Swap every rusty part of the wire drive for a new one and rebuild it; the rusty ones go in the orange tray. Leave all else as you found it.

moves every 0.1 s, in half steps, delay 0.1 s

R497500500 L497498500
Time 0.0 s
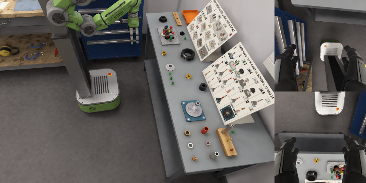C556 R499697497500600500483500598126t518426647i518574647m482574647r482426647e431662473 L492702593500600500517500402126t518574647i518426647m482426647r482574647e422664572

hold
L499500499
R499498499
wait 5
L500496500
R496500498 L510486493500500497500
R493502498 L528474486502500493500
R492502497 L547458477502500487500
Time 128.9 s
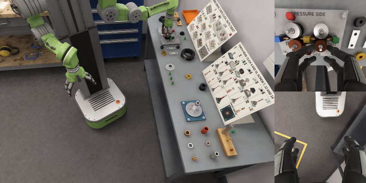C556 R428699389500600500583500556126t518426647i518574647m482574647r482426647e379656444 L564727541497600500512500401031t519524647i518477646m482483647r482517647e498661506

Lt500494498i500512497m500508497r500492496
hold
Lt500494498r500493497
Lt500496499i500509498m500504499r500496499
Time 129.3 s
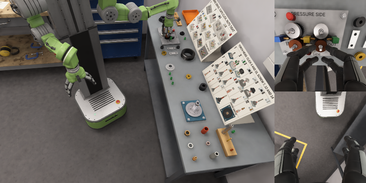C556 R428699389500600500583500556126t518426647i518574647m482574647r482426647e379656444 L564726541497600500512500401022t519519645i518481646m482489644r482510644e498661506

L499502499t500496499i500510497m500503499r500496499
Lt500495499i500511497m500504499r500496499
Lt500494498i500513496m500504498r500496498
Lt500493498i500514495m500505498r500495498
L499496499t500492497i500515494m500506497r500495497
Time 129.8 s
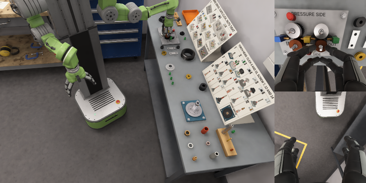C556 R428699389500600500583500556126t518426647i518574647m482574647r482426647e379656444 L564726541497600500512500401022t519519645i518481646m482492643r482506643e498661506

L499488499t500491497i500517494m500507497r500494497
L499476499t500490497i500518493m500507497r500493497
L497466497t500489496i500519492m500508496r500492496
L497460497t500488496i500520492m500509496r500491496
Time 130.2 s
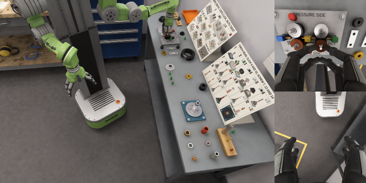C556 R428699389500600500583500556126t518426647i518574647m482574647r482426647e379656444 L564724541497600500512500401022t519519646i518481646m482493643r482505642e497660506

L499458499t500487495i500521491m500511495r500490495
L499458501t500486494i500522490m500512494r500489494
L499460501i500523490r500488494e504488502
L499462501e504490502
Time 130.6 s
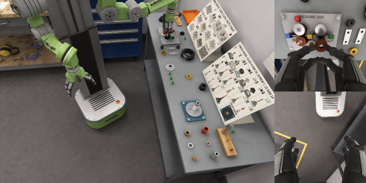C556 R428699389500600500583500556126t518426647i518574647m482574647r482426647e379656444 L564715541497600500512500401022t519520646i518482646m482494643r482505642e497656506

L497466500
L497478500
hold
hold
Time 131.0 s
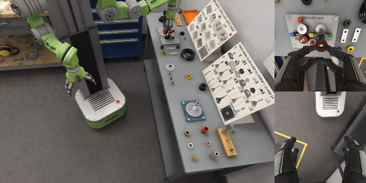C556 R428699389500600500583500556126t518426647i518574647m482574647r482426647e379656444 L564710541497600500512500401022t519520646i518482646m482494643r482505642e498654506

hold
hold
B496506498
B490517495
B484529491
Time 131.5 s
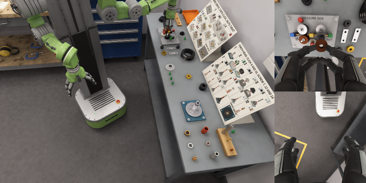C556 R428700390500600501583500555126t518426647i518574647m482574647r482426647e380656447 L565709542497600500511501401022t519520646i518482646m482494643r482505642e499654509

B478539488
B473547485
B469553483
L501500501 B468556482
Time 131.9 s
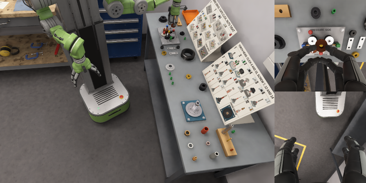C556 R434699408500600500585500552126t518426647i518574647m482574647r482426647e386656462 L576710554497600500508500400022t519520646i518482646m482494643r482505642e507654520

B469555483
B471551484
B474546485
B479538488
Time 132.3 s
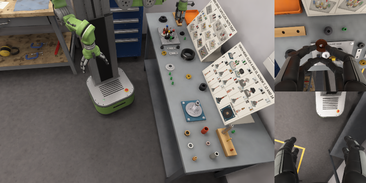C556 R443699431500600500588500548126t518426647i518574647m482574647r482426647e397656487 L592710570496600500503500400022t519520646i518482646m482494643r482505642e521654538

B484527491
B491515495
hold
hold
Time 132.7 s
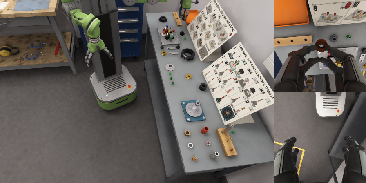C556 R447699441500600500589501546126t518426647i518574647m482574647r482426647e404657500 L599710576496600499501499400022t519520646i518482646m482494643r482505642e528654548

hold
hold
hold
hold
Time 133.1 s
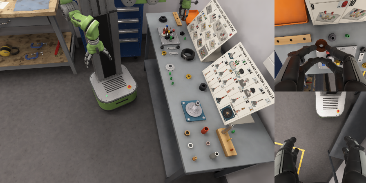C556 R446700439500600501589500546126t518426647i518574647m482574647r482426647e404656500 L598710575497600500501500400022t519520646i518482646m482494643r482505642e529654548

hold
hold
hold
L508500515502498496500
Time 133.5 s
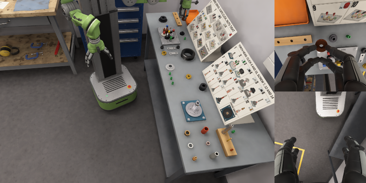C556 R447699440500600500589500546126t518426647i518574647m482574647r482426647e404656500 L599710576497600500501500400022t519520646i518482646m482494643r482505642e529654548

L521504535503498495500
L536510559505496493500
L548514575506494489500
L555514588508494485500
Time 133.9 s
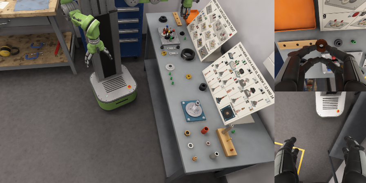C556 R446700440500600500589500546126t518426647i518574647m482574647r482426647e404656500 L605712584500600502503502400022t519520646i518483646m482494643r482505642e533655551

L557514591509494484500
L557512591509494484500
L557512591508494482500
L555514588508494482500
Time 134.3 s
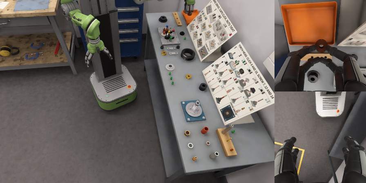C556 R446699440500600500589500546126t518426647i518574647m482574647r482426647e404656500 L617715603510599507508506401021t519520646i518483646m482494643r482505642e542654560

L550516579508494485500
L538524560506494489500
L523532538505496490500
L509530519
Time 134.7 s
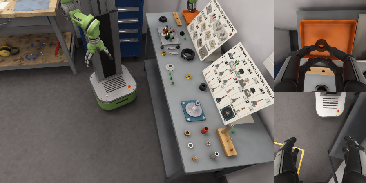C556 R447699440500600500589500546126t518426647i518574647m482574647r482426647e404656500 L627721618517598511513509401021t519520646i518483646m482494643r482505642e551650570

L500522506
L499510499
hold
L500498500
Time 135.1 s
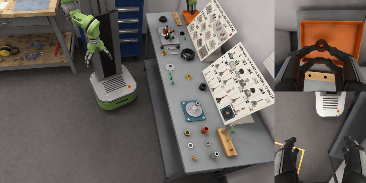C556 R446699440500600500589500546126t518426647i518574647m482574647r482426647e404656500 L628725620519597512513510401022t519520646i518483646m482494643r482505642e552651571

hold
hold
hold
L499510499
L499524499
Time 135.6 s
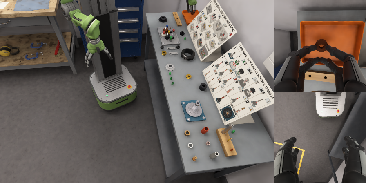C556 R446699440500600500589500546126t518426647i518574647m482574647r482426647e404656500 L628725620519597512513510401022t519520646i518483646m482494643r482505642e552651571

L499530499
L500528500501500499500
L497522500
L497514500
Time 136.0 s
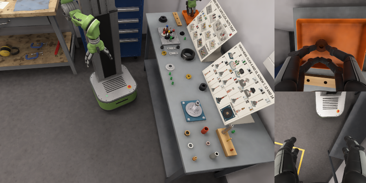C556 R446699440500600500589500546126t518426647i518574647m482574647r482426647e404656500 L628731620519597513513510401022t519520646i518483646m482494643r482505642e553652572

L497506500t500489496i500516493m500505497r500495498
L497502500t500497499i500503498m500493502r500509502
L499500499t500503501i500494501m500484504r500518505
Lt500504501i500493501m500484504r500518504
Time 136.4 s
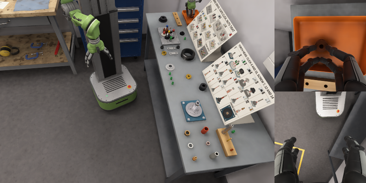C556 R446699440500600500589500546126t518426647i518574647m482574647r482426647e404656500 L628734620519597513513510401022t519520646i518483646m482493643r482506643e553653572

Lt500505501i500493501
Lt500502500i500496500m500494501
L497496500i500499500
L497482500
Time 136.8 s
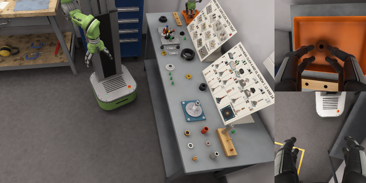C556 R446699440500600500589500546126t518426647i518574647m482574647r482426647e404656500 L629734620519597513513510401033t519524647i518476647m482477647r482523647e553653572

L496466498
L493446495
L485436486499500501500e484502488
L461444465497500505500
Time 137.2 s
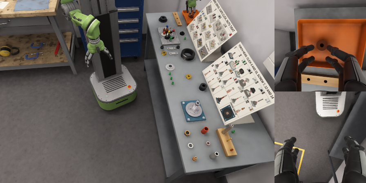C556 R446699440500600500589500546126t518426647i518574647m482574647r482426647e404656500 L628727620520597513513511401032t519524647i518476647m482476647r482524647e551652571

L434462441497500508500
L418478426495500510500
L414486422495500510500
L414490422494500511500
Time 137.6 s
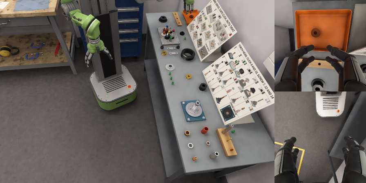C556 R446699440500600500589500546126t518426647i518574647m482574647r482426647e404656500 L616718609516598511513509401032t519524647i518476647m482476647r482524647e540658562

L414490422492500512500
L414490422491500511500
L414490422492500510500
L412490423494500511500
